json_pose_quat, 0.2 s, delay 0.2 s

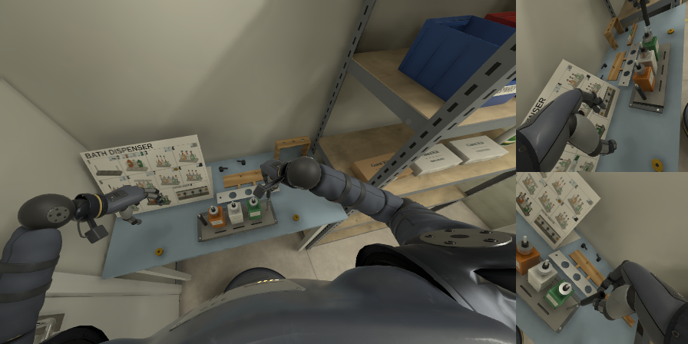R 405 -124 232, 1 0 -100, 97 25 1, 4, tips 15 33 124, 16 57 125, 7 45 63, -10 43 56, -22 42 51. L 411 275 216, 0 0 -100, -71 71 0, 62, tips 15 -8 125, 24 -85 125, 6 -85 125, -10 -40 66, -21 -39 60. Base. Camera 120 -17 738, 56 -13 -82, -23 -97 0
{"right": {"position": [0.405, -0.124, 0.232], "rotation": [0.002, 0.611, 0.792, 0.004], "gripper": 0.004, "thumb": [0.015, 0.033, 0.124], "index": [0.016, 0.057, 0.125], "middle": [0.007, 0.045, 0.063], "ring": [-0.010, 0.043, 0.056], "little": [-0.022, 0.042, 0.051]}, "left": {"position": [0.411, 0.275, 0.216], "rotation": [0.001, -0.384, 0.923, -0.002], "gripper": 0.062, "thumb": [0.015, -0.008, 0.125], "index": [0.024, -0.085, 0.125], "middle": [0.006, -0.085, 0.125], "ring": [-0.010, -0.040, 0.066], "little": [-0.021, -0.039, 0.060]}, "base": [0.000, 0.000, 0.000]}

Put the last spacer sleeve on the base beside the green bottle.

{"right": {"position": [0.399, -0.123, 0.222], "rotation": [-0.001, 0.610, 0.792, 0.001], "gripper": 0.000, "thumb": [0.016, 0.044, 0.121], "index": [0.018, 0.047, 0.121], "ring": [-0.010, 0.043, 0.055]}, "left": {"thumb": [0.015, -0.009, 0.125], "index": [0.024, -0.086, 0.125]}}
